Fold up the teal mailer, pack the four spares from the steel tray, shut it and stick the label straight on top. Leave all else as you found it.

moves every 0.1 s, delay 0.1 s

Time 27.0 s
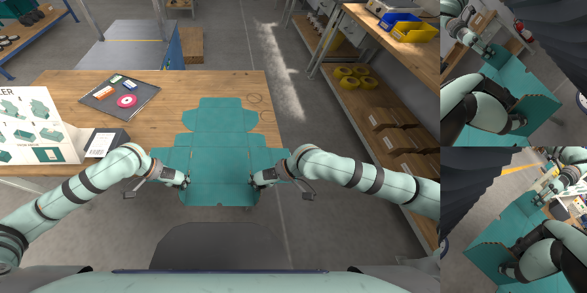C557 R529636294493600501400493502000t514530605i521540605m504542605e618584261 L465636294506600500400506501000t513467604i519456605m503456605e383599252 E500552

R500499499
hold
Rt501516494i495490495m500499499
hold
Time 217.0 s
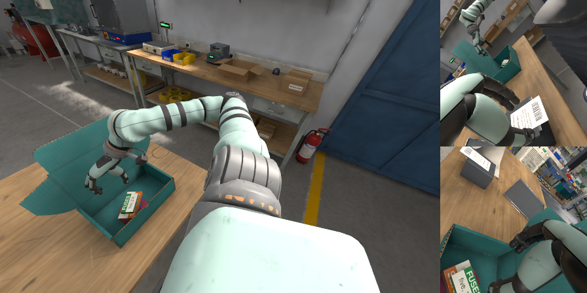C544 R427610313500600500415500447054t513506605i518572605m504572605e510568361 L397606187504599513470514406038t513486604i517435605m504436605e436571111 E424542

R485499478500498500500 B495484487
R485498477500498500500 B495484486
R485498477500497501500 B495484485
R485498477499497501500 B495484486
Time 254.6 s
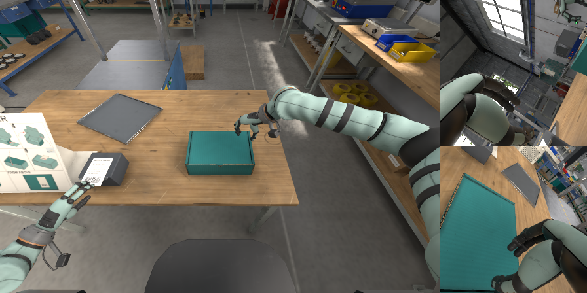C553 R523614347500600500413500549040t513513604i518565606m504566605e601564292 L397620294510558581464578449033t513484604i518438605m503438605e363545232 E500548

R511496505500494500500e501495500 L484498493490487492500
R511496505500494499500e500496501 L484498493491487492500
R511495505500494499500e500499501 L483498493491487491500
R511496505500494500500e500501500 L483498493490487491500
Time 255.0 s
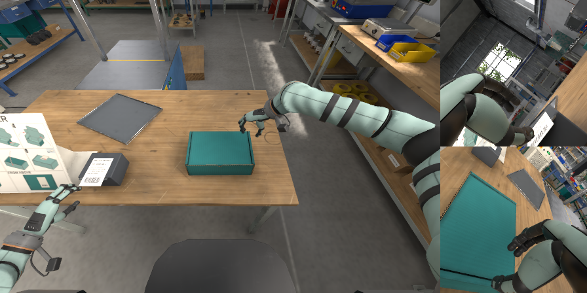C554 R527613350500600500408500540040t513513604i518565606m504566605e602563292 L389620291503568573487573432033t513484604i518437605m503438605e364538232 E500548

R510496505500494500500 L485498494491488492500
R507497502 L492498496495493496500
R503498500500499500500 L498499497
hold
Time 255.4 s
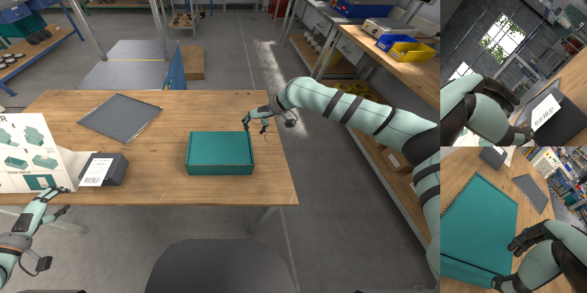C553 R530612351500600500406500535040t513513604i518565606m504566605e602563292 L384620289500574567500567426033t513484604i518437605m503438605e364534232 E500548

hold
L501510506507500500500
L502521512514500500500
R500499499e499501501 L502521517516500500500e495553502
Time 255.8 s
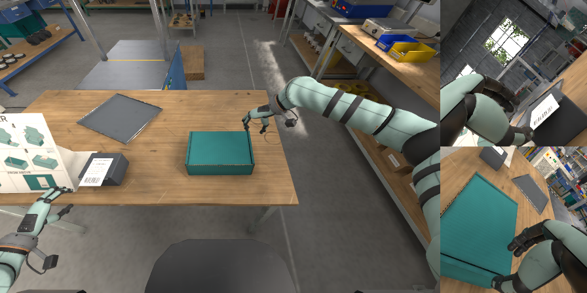C553 R530612351500600500406500535040t513513604i518565606m504566605e601563292 L385625293501567574500574433033t513484604i518437605m503438605e362545231 E500548

Re499500501 L502517521515500500500
L502512521511500500500
L501507517506500501500
L501503514
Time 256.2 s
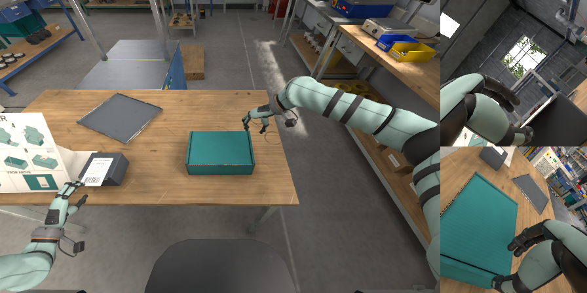C554 R530612351500600500406500535040t513513604i518565606m504566605e602563292 L385631302501553585500585447033t513484604i518437605m503438605e363561233 E500548

L501502513
L501503513
L501503512
L501501507
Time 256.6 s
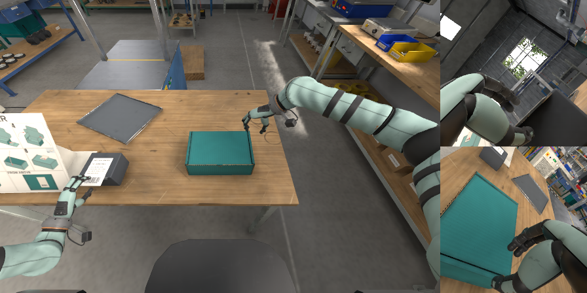C554 R530612351500600500406500535040t513513604i518565606m504566605e602563292 L385633308501553585499585447033t513484604i518437605m503438605e363564235 E500548

hold
hold
hold
Lt500496500i500504500m500504500
hold
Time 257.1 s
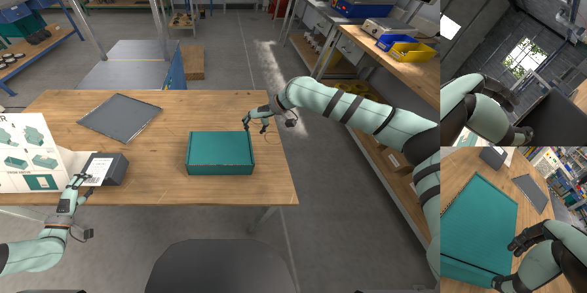C554 R530612351500600500406500535040t513513604i518565606m504566605e602563292 L385633309501553585499585447032t513483604i518438605m503439605e363564236 E500548

Li500504500m500504500
Lt500497500i500504500m500504500
Lt500497500i500504500m500504500
Li500504500m500504500
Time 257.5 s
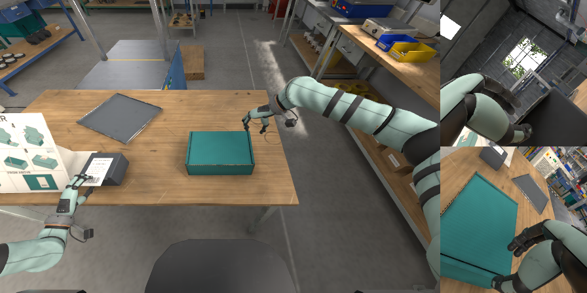C554 R530612351500600500406500535040t513513604i518565606m504566605e602563292 L385633309501553585499585447022t513479604i518444605m503444605e363564235 E500548

Lt500497500i500504500m500504500
Lt500497500i500504500m500504500
Lt500497500i500504500m500504500
Lt500497500i500504500m500504500
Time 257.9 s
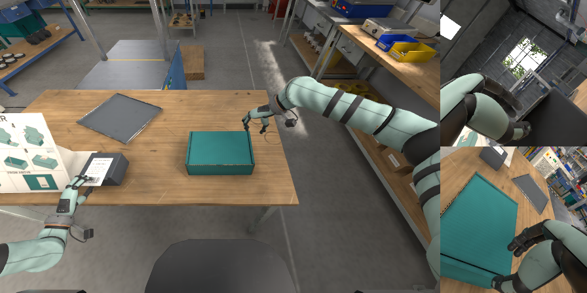C554 R530612351500600500406500535040t513513604i518565606m504566605e602563292 L385633309501553585499585447014t513476604i518449605m503449605e363564235 E500548

Lt500497500i500504500m500504500
Lt500497500i500504500m500505500
Lt499496500i500504500m500505500
Li500505500m500505500
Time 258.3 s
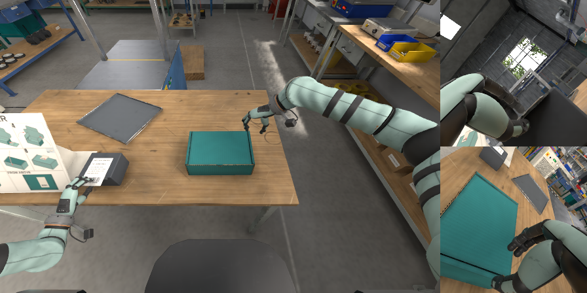C554 R530612351500600500406500535040t513513604i518565606m504566605e602563292 L385633309501553585499585447006t513472604i518453605m503454605e363564235 E500548

Lt500496500i500505500m501500500
Lt500496500
Lt500499500i500502499m500502499
Lt500496499i499504498m500503499
Lt501492497i499507497m500505499
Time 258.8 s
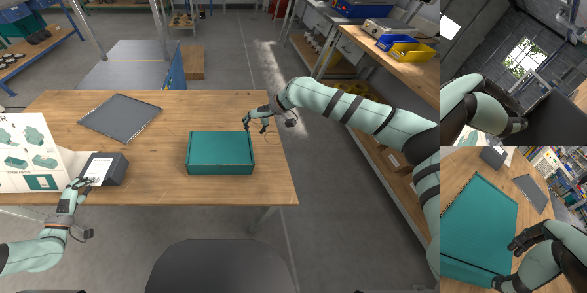C553 R530612351500600500406500535040t513513604i518565606m504566605e602563292 L385633309501553585499585447003t513471605i518456606m504455605e363564236 E500548

Lt501489496i499508497m500505498
hold
Lt501492497
hold
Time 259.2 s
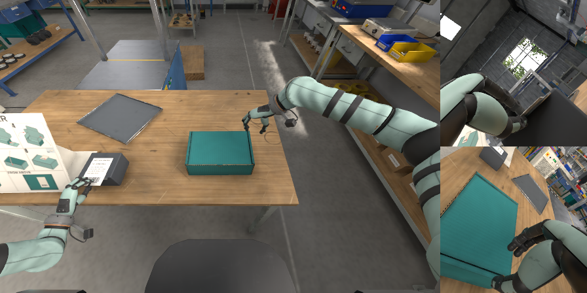C553 R530612351500600500406500535040t513513604i518565606m504566605e601563292 L385633309501553585499585447000t512468604i517457605m503455606e363564236 E500548

hold
hold
hold
hold
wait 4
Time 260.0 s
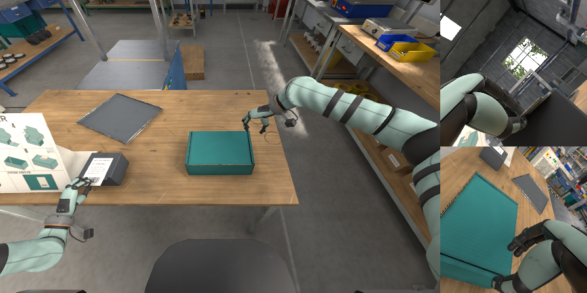C553 R530612351500600500406500535040t513513604i518565606m504566605e601563292 L385633309501553585499585447000t512468604i517457605m503456605e363564236 E500548

hold
L500498497
L500493492
L500489488
L501488484t500494498m500505498
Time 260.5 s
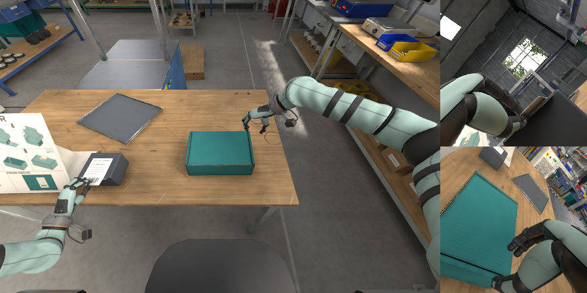C554 R530612351500600500406500535040t513513604i518565606m504566605e602563291 L385631306501553585499585447000t513467603i517458605m503457605e363561234 E500548

L501487485
L501487488
L506482490501500500500
L516471490
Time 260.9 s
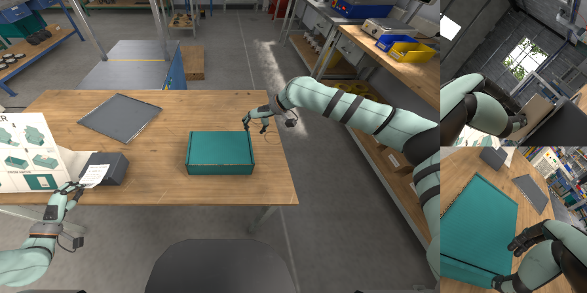C553 R530612351500600500406500535040t513513604i518565606m504566605e602563292 L386625301501553585499585447000t513467603i517458605m503459605e362555233 E500548

L528466493502500500500
L539468501
L546474508502500500500
L549480513503501500500t499493498i500507498
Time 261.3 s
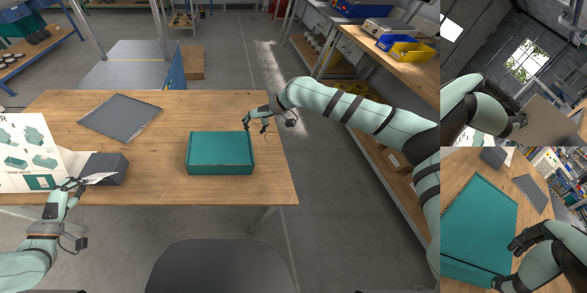C553 R530612351500600500406500535040t513513604i518565606m504566605e601563292 L402612301500552586500586448000t513467603i517458605m503459605e362550233 E500548

L549484515
L549486517502501499500e504535514
L550488518502501499500t499491497i499507497m501504498
L551490519502501500500
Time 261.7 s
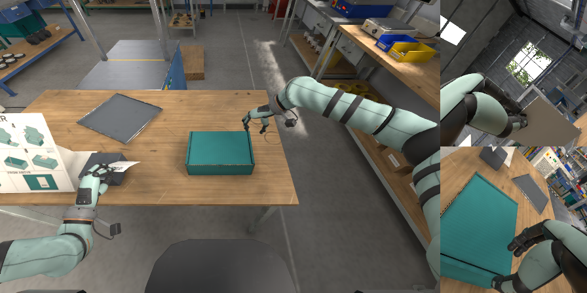C553 R530612351500600500406500535040t513513604i518565606m504566605e602563292 L423606309500549587500587451000t512468604i518460605m503459605e364565238 E500548

L551491519502501500500
L550491520502501500500
L550492521502501500500
L550494521502501500500e536545532
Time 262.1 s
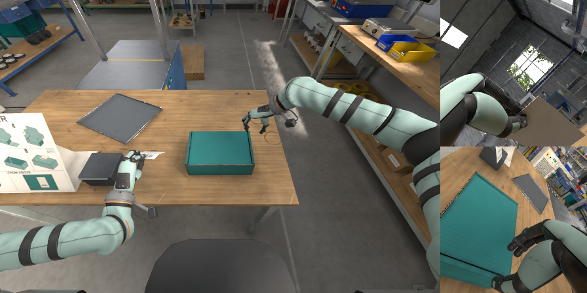C553 R530612351500600500406500535040t513513604i518565606m504566605e602563292 L445603318500547589500589453000t512468604i518460605m504459605e374589248 E500548

L550495521e540540533
L550495521502501500500e544534532
L550496521e546528531
L550497522501501500500e548522529
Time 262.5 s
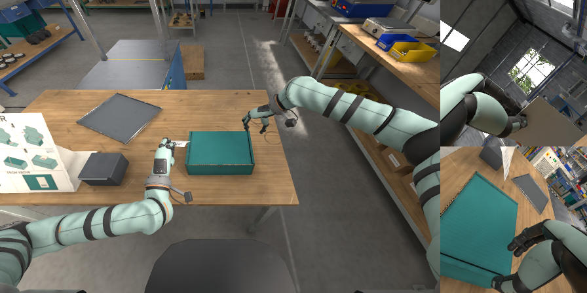C554 R530612351500600500406500535040t513513604i518565606m504566605e601563291 L467601328500544590500590456000t512468604i518460605m504459605e393605261 E500548

L550498522502501500500e549517528
L550499522e549511527
L549501522501501500500e548506525
L548504522501501500500e547502523
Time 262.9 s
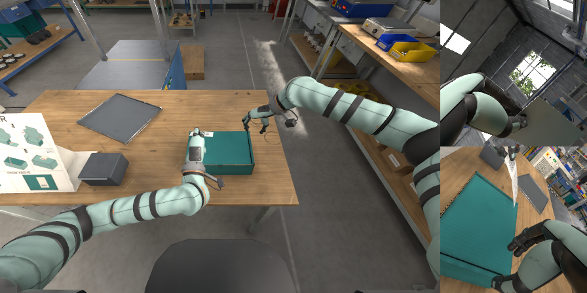C554 R530612351500600500406500535040t513513604i518565606m504566605e601563291 L488602338500542591500591458000t512468604i518460605m504459605e415611272 E500548

L537505516501501500500e536499517
L517502507
hold
hold
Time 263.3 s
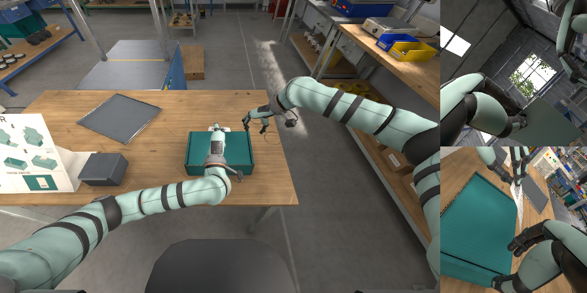C554 R530612351500600500406500535040t513513604i518565606m504566605e601563291 L498603342500541591499591459000t512468604i518460605m504459605e424611276 E500548

hold
hold
hold
hold
L499499499
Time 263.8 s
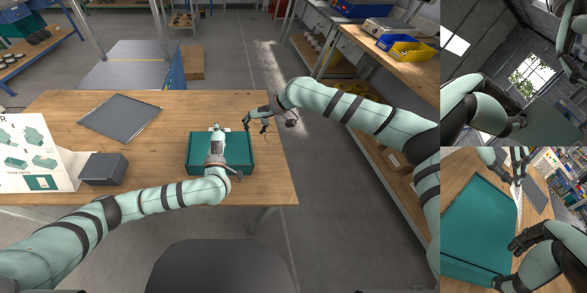C554 R530612351500600500406500535040t513513604i518565606m504566605e601563291 L498603343501541591499591459000t512468604i518460605m504459605e424610276 E500548

hold
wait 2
L499507498500499498500
L499516496500498497500
L499518495500497497500
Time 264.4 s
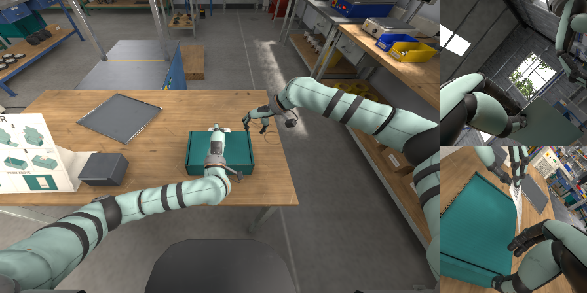C554 R530612351500600500406500535040t513513604i518565606m504566605e601563291 L498606342501541591501591459000t512468604i518460605m504459605e425612275 E500548

L498516496500498497500
L499512497500499498500t501490497i499505498
R496499499 L499508498
R483504501 L499508496499500500500
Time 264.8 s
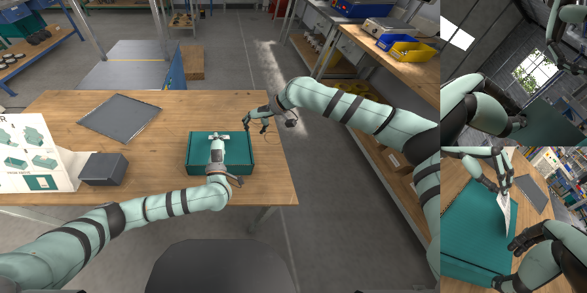C554 R530612351500600500406500535040t513513604i518565606m504566605e601563292 L497613341500541591506591459000t512468604i517459605m504459605e426614272 E500548

R470510503 L499510492498500500500
R463512504 L499511491498500500500
R462512504 L499511492497500500500
R462512504 L499511493496500500500
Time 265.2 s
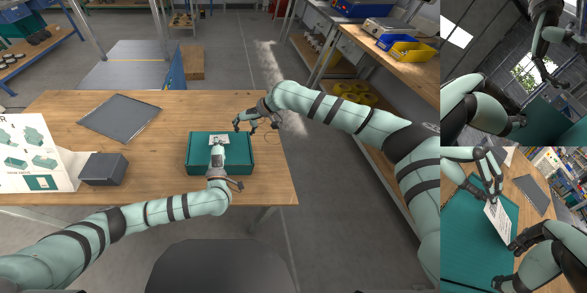C554 R517617353500600499406501535040t513513604i518565606m504566605e590567298 L497618338500544590505590456000t512467604i517459605m504459605e426616269 E500548

R463512503501499500500 L500512493496500500500e500501499
R463512503 L500513494496500500500
R466511504 L499512496496500500500
R479511502 L499506498497500500500
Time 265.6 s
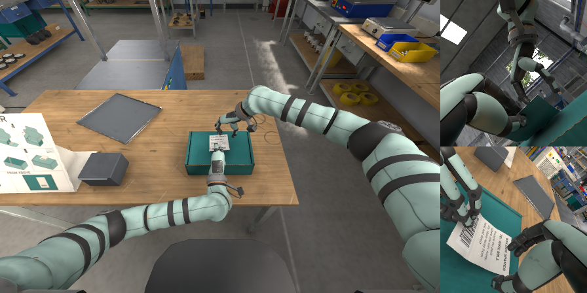C554 R501623355500600499406501534040t513513604i518565606m504566605e576571302 L497624336499549587505587451000t512467604i517459605m504459605e426616268 E500548

R493511499 L500501498
R499511498
R500510499 L500498499
R501505499
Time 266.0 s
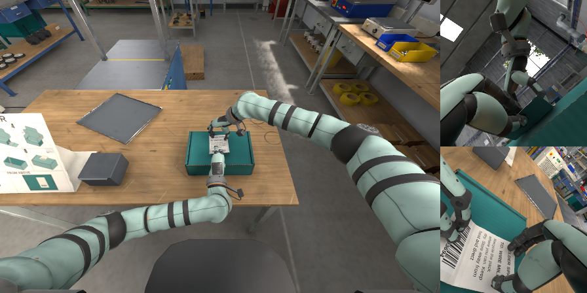C554 R497628356500600500406500534040t513513604i518565605m504565605e573574302 L497626336499551586505586449000t512467604i517459605m504459605e426616268 E500548

R501504499i500501500
hold
hold
Rt500501500 Lt499493498i500505498m500503499
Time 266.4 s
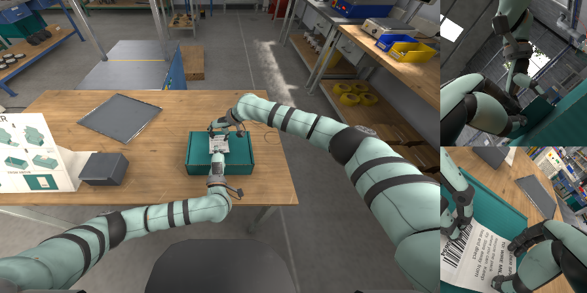C553 R497629356500600500406500534039t513513604i518565605m504565605e573574302 L497626336499551586505586449000t512467604i517459605m504459605e426616269 E500548

Ri500501500 Lt500498499i500502499m500501499
Rm499501501 Lt500501500i500499500m500499500
Ri500502500 Lt500501500i500498500
Lt500502500i500498500m500498500
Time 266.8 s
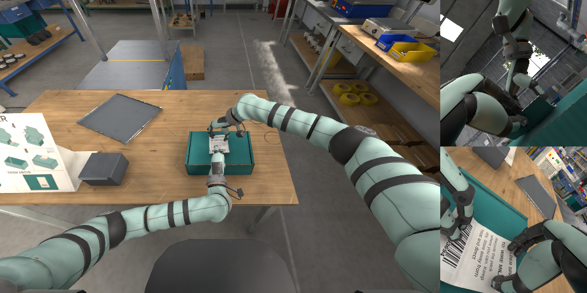C553 R497629356500600500406500534040t513513604i518565605m504565605e573574302 L497625336499551586505586449000t513469604i517458605m504458605e426616269 E500548

Lt500503500i500497500m500497500
Lt500506500i500493500m500492500
Lt500507500i500492500m500492500
Ri501502501m500502502 Lt500507500i500493500
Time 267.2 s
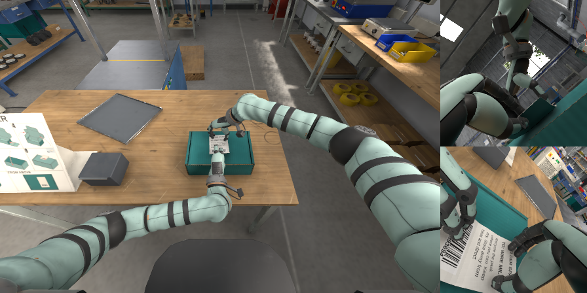C553 R497629356500600500406500534040t513513604i517565605m503565605e573574302 L497625336499551586505586449007t513473604i517453605m504452605e426616269 E500548

Lt500506500
hold
Rt499502500
Ri500502500 L500498497t500501500i501500500
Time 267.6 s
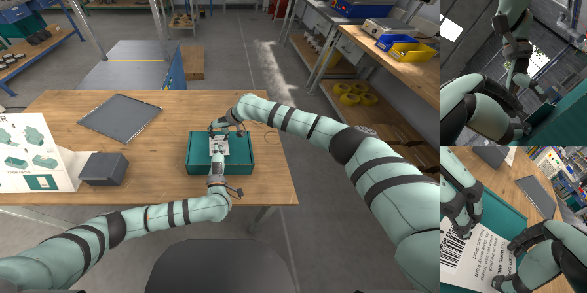C553 R497629356499600501406499534039t513513604i518565606m504565605e573574302 L497626336499551586505586449018t513479604i517448605m504448605e426616269 E500548

L500497490t500499500
L500496483
Rm499504502 L500495478
R501503499 L499494478t500498500
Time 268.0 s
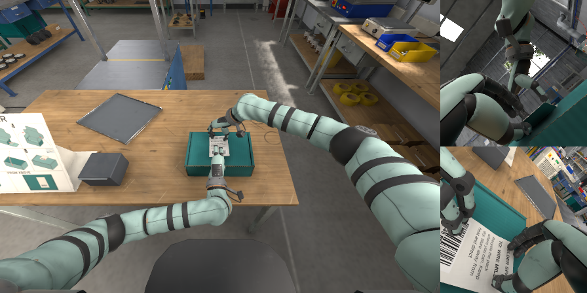C553 R497628356499600500406499534038t513514604i518566606m504564605e573574302 L497625331500551586505586449017t513478604i518448605m504448605e425619264 E500548

R501498499t500500501m499504502 L493493481t500496500
R501493497t500499500m500505501 L486490482
R501493482i500499500 L483488481t500497500e483500489
R500497466m500499499 L483488480
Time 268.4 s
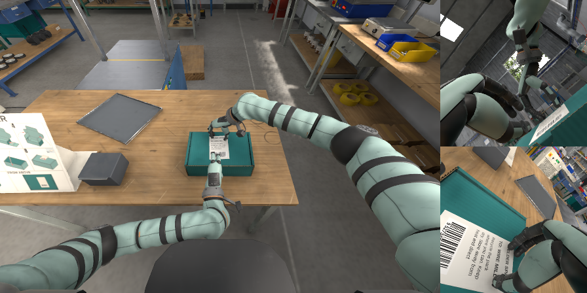C554 R497627354500600500406500534041t512514605i518567606m503568607e576573301 L493621322500551586505586449014t513475604i518448605m504448605e420620258 E500548

R501503474m500497499 L484488479
R501508490 L485488481
R500506498 L491493490
L497498498
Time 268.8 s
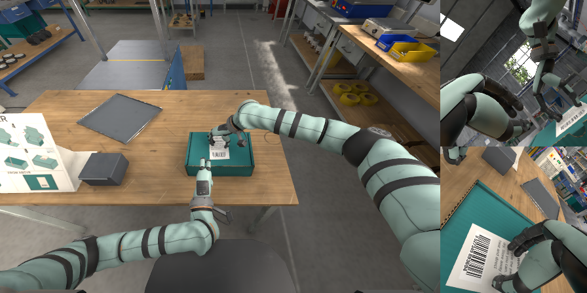C553 R497629347500600501406500534040t512514604i518566606m503566605e580574300 L486617315500551586505586449013t513474604i518448605m504448605e414620253 E500548

R500497499499500500500
R501491496m501500500
R500491481e510492499
R500497467
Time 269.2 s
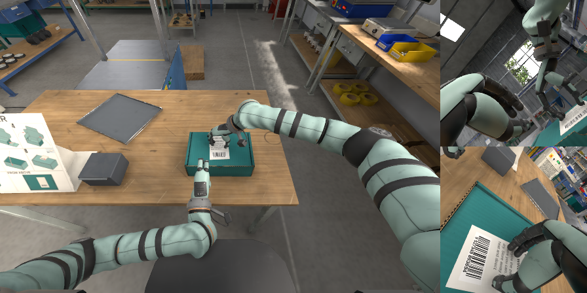C554 R498627345500600500406500534039t512514604i518566606m504565605e582572299 L486617315499551586505586449013t513474604i518448605m504448605e414620252 E500548

R500504475
R500509490
R500507498
hold
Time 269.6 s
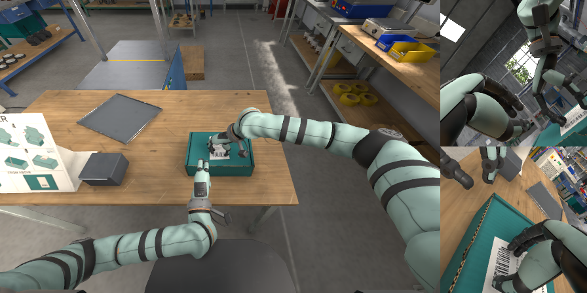C553 R497629337500600500406500534039t512514604i518565605m504565605e584574299 L486617315499551586505586449013t513474604i518448605m504448605e414620253 E500548

Rm499501501
hold
R502499499t501497500i500503500m499504501 L499499499t500504500i500496500m500496500
R509484498t501491500i500510500m499511501 L495498498t500509500i500491500m500490500
R517468497t500486500i500515500m500518500 L492498497t500514500i500486500m500485500
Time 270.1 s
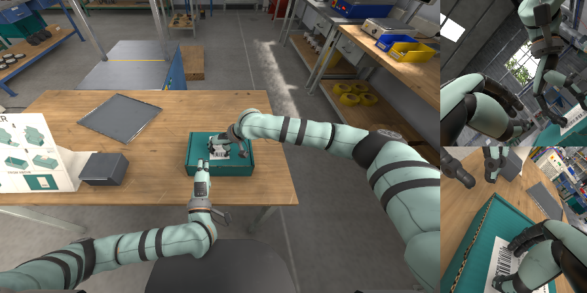C553 R498628337500600500406500534042t513512604i518567606m503567605e586572298 L486617315499551586505586449017t513475604i518446605m504446605e413620253 E500548

R527465494t500487500m500513500 L491498496t500516500i500484500m500484500
R535469492t500492500m501506500 L490497495
R540475491 L490497495
R542480491 L490498496
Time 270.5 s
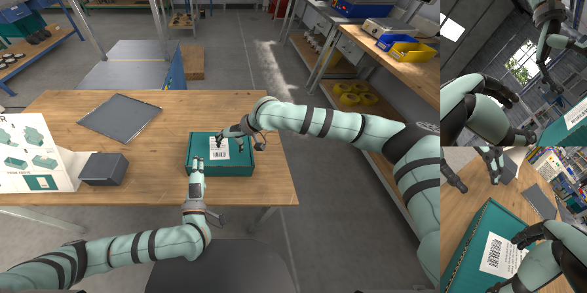C553 R511615334500600500406500534070t513498605i518581606m503582606e600563293 L481616313500551586505586449050t513491604i518429605m503429605e408619251 E500548

R543484491 L490499497
R544486491 L489498497
R545487491 L489498496
R545488491 L489498496
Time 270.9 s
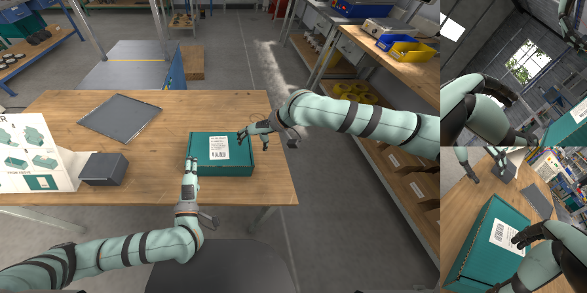C553 R530609331500600500406499534071t513498605i518581606m504582606e614556281 L477616312500551586505586449052t513493604i518428605m503428605e403617249 E500548

R545490491 L490497496
R542491491 L490498497
R526494494 L494499498
hold
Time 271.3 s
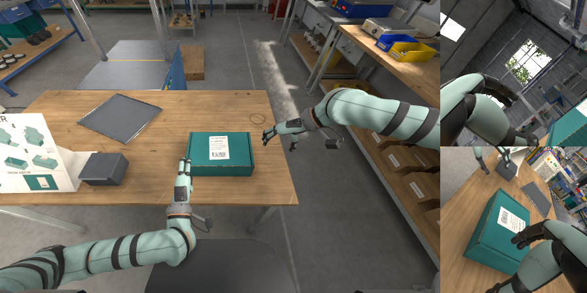C553 R549605327500600500406499534071t513498605i518581606m504582606e622552270 L473616311500551586505586449052t513493604i518428605m503428605e400615248 E500548

L499499499
hold
hold
R500498498
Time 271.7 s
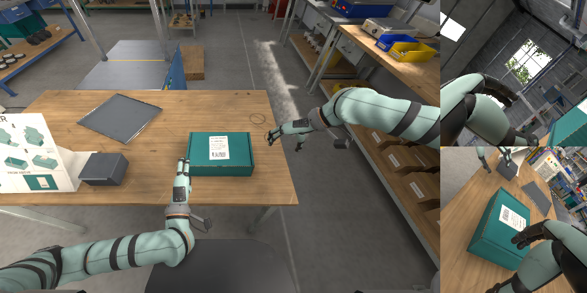C553 R549605327500600500406500534071t513498605i518581606m504582606e622551270 L473616311499551586505586449052t513493604i518428605m503428605e400615248 E500548

hold
L499499498e499499504
hold
hold
